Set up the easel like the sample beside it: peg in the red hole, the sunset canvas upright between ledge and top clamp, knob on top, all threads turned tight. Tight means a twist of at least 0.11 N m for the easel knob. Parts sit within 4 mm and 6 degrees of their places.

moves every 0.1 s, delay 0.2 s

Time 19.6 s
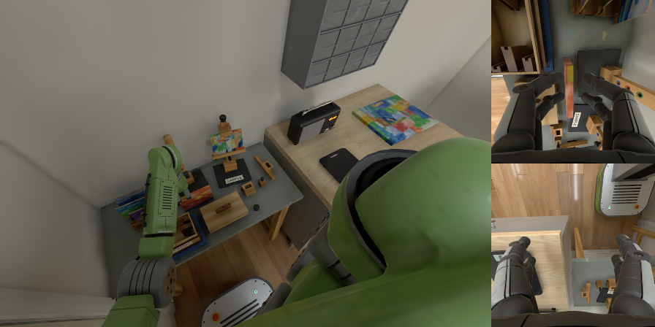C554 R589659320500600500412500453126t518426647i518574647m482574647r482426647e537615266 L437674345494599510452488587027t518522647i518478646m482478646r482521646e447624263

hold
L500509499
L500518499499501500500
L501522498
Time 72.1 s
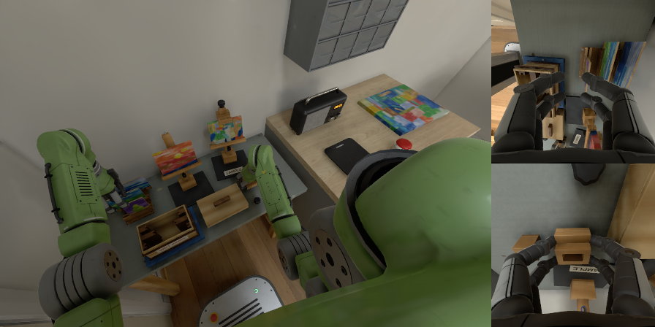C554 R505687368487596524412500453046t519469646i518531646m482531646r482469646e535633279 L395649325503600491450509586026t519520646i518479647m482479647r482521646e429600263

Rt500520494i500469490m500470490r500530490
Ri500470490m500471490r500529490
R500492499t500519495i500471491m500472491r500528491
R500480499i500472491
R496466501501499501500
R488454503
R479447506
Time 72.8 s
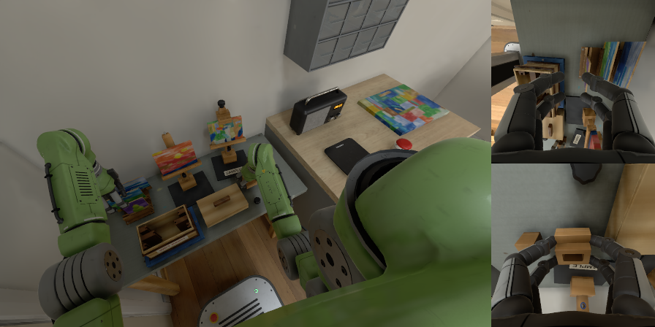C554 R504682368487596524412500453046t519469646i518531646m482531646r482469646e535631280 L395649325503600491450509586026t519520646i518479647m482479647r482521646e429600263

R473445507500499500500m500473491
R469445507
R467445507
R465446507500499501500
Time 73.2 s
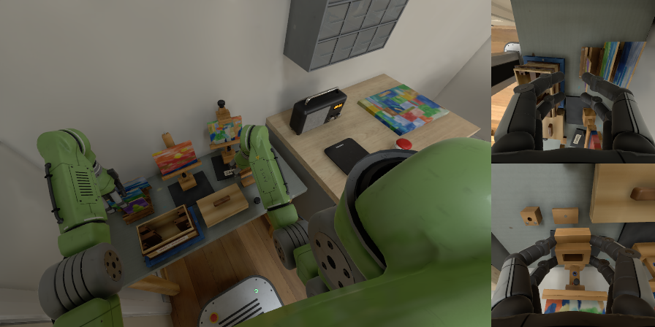C554 R495660371486596525413500451046t519469646i518531646m482531646r482469646e530624289 L395649325503600491450509586026t519520646i518479647m482479647r482521646e429600263

R463447506
R462449505500499500500
R460450504499499500500
R458452504499499500500
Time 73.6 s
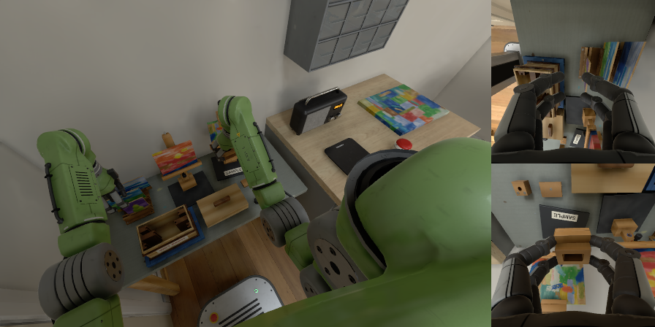C554 R480638374485596525413499451046t519469646i518531646m482531646r482469646e521613299 L395649325503600491450509586026t519520646i518479647m482479647r482521646e429600263

R456454503499499500500
R453457502499499499500
R450460501498499498500
R448468499497499498500
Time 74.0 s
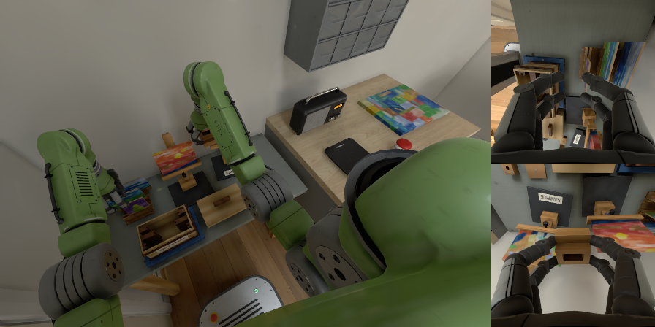C554 R462619376486596523414499449046t519469646i518531646m482531646r482469646e508597308 L395649324503600491450509586026t519520646i518479647m482479647r482521646e429600262

R446478497496499497500e461460515 Le499501502
R451491494495499497500
R462503493496499497500
R477510494497500498500
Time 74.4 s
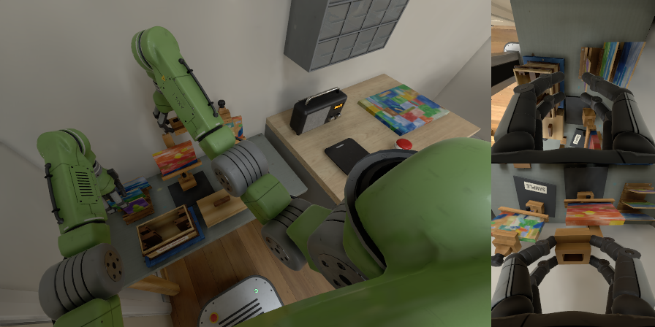C554 R440608375490598517414501448046t519469646i518531646m482531646r482469646e492580315 L395650324503600491450509586026t519520646i518479647m482479647r482521646e430601262

R490507497
hold
hold
hold
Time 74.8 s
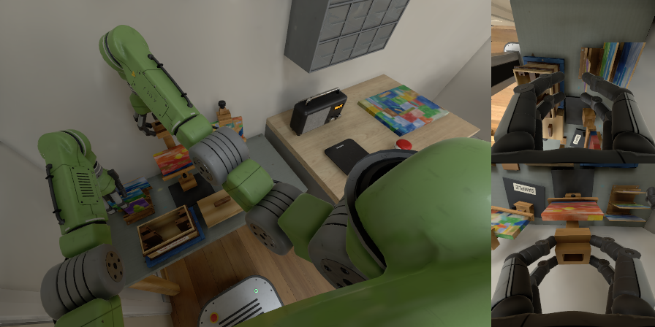C554 R431611373493599514414501448046t519469646i518531646m482531646r482469646e488579316 L396650324503600491450509586026t519520646i518479647m482479647r482521646e430601262

hold
R501500499
hold
hold
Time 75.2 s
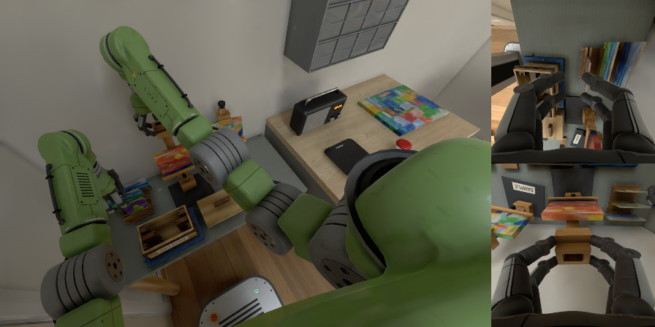C554 R431611374493599514414501448046t519469646i518531646m482531646r482469646e488579316 L395650324503600491450509586026t519520646i518479647m482479647r482521646e429601262

R503499499
hold
hold
hold
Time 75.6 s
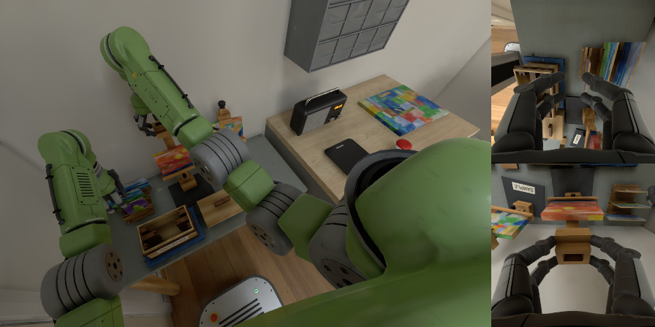C554 R432611374493599514414501448046t519469646i518531646m482531646r482469646e488579316 L396650324503600491450509586026t519520646i518479647m482479647r482521646e430601262

R502506499499500499500
R503513499498500499500i500473492m500473492r500527492
R503515499
R503514498
R503514497
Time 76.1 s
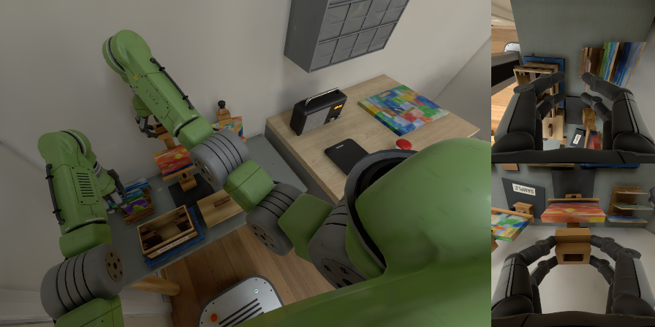C554 R432614374494599512415501448046t519469646i518531646m482531646r482469646e488581316 L396650324503600491450509586026t519520646i518479647m482479647r482521646e430601262

R503515497
R502515497
R502515497
R503513497499500500500
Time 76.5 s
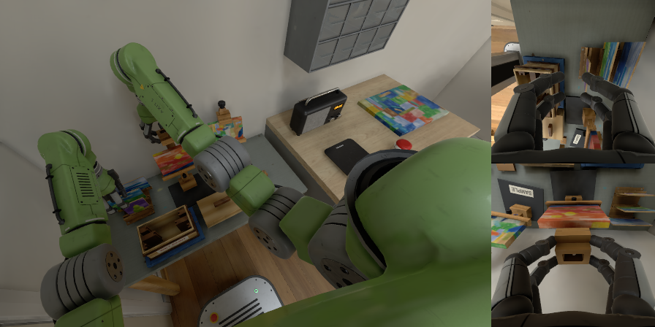C554 R433621373494599512414501448046t519469646i518531646m482531646r482469646e489587315 L396650324503600491450509586026t519520646i518479647m482479647r482521646e430601262

R503510497498500499500
R502507498498500499500
R501506498498500499500
R502505498
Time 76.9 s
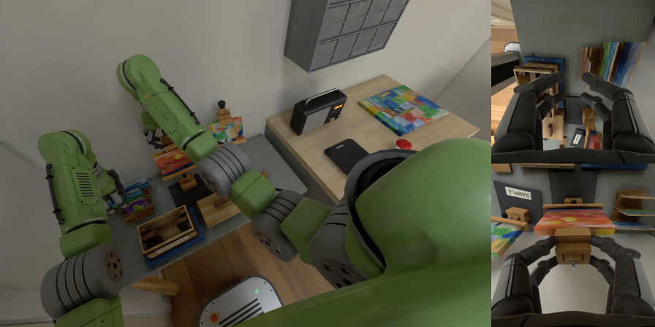C554 R433626372495599510415501448046t519469646i518531646m482531646r482469646e489589315 L396650324503600491450509586026t519520646i518479647m482479647r482521646e430601262

R502504498499500499500
R502503499
R501500499500500500500
hold
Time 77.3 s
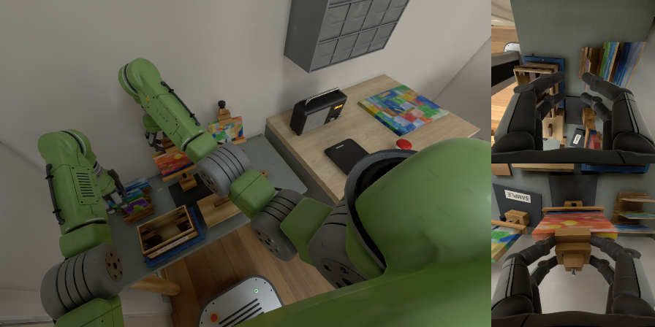C554 R433628372496600508414501448046t519469646i518531646m482531646r482469646e489589315 L396650324503600491450509586026t519520646i518479647m482479647r482521646e430601262

hold
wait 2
R502498499
hold
hold
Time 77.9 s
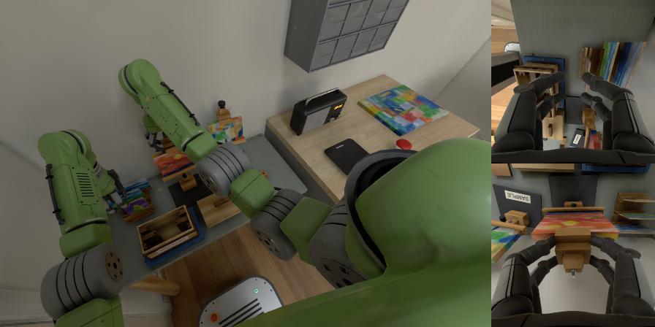C554 R433628372496600508414501448046t519469646i518531646m482531646r482469646e489589315 L396650324503600491450509586026t519520646i518479647m482479647r482521646e430601262

hold
R501500499t500509498i500486497m500486497r500514497
Rt500499500i500499500m500499500r500501500
R502500499i500501500m500501500r500499500
Rt500499500i500501500m500501500r500499500
R502499499t500499500i500502500m500502500r500499500
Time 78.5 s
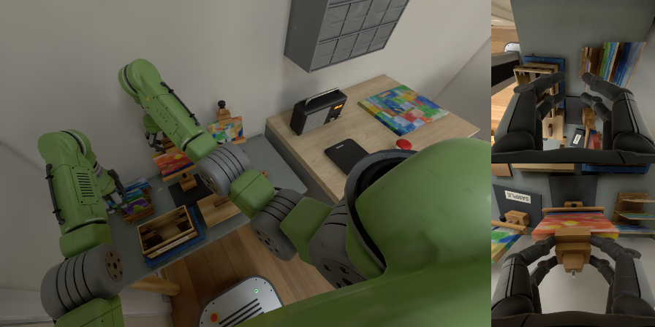C554 R433629372496600508414501448049t519467646i518532646m482532646r482468646e489590315 L396650324503600491450509586026t519520646i518479647m482479647r482521646e430601262

R501497499t500498500i500502500m500502500r500498500
R501492499t500494500i500506500m500506500r500493500
R501486499r500494500
R501484499
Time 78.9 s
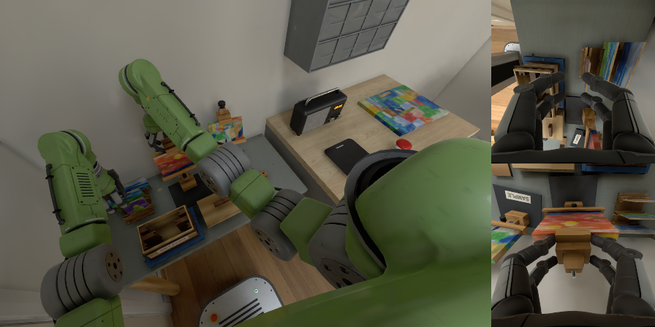C554 R433628372496600508414501448053t519466646i518535646m482535646r482466646e489589315 L396650324503600491450509586026t519520646i518479647m482479647r482521646e430601262

R501486500
R501491499
R501495499
hold
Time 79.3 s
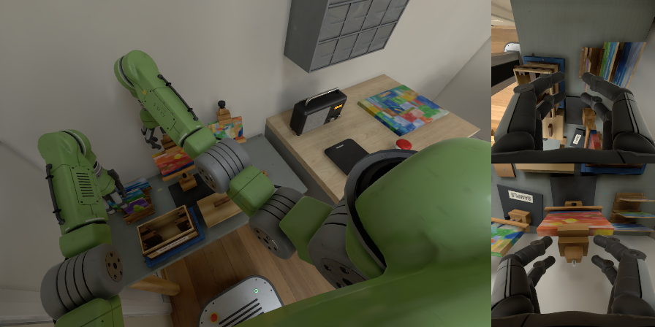C554 R433623372496600508414501448062t519461646i518539646m482539646r482461646e489585316 L396650324503600491450509586026t519520646i518479647m482479647r482521646e430601262

hold
hold
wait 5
R506487495503500504500t500502500i500498500m500498500r500502500
R513476489505498508500t500507500i500493500m500493500r500507500
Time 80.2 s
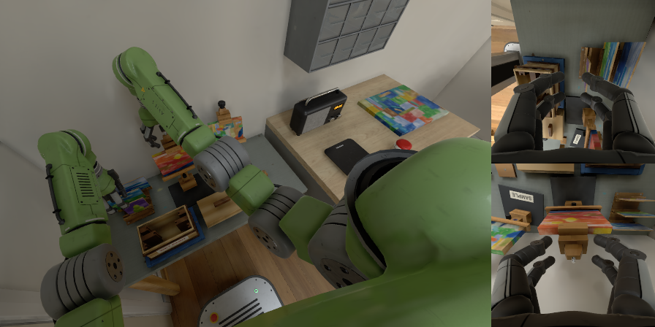C554 R433622372496600508414501448062t519461646i518539646m482539646r482461646e489585316 L396650324503600491450509586026t519520646i518479647m482479647r482521646e430601262

R528478484507492510500t500512500i500488500m500488500r500512500
R541488480508485509500t500512500i500488500m500488500r500512500
R550504481507479505500t500512500i500488500m500488500r500512500
R553520483506475501500t500502500i500498500m500498500r500502500
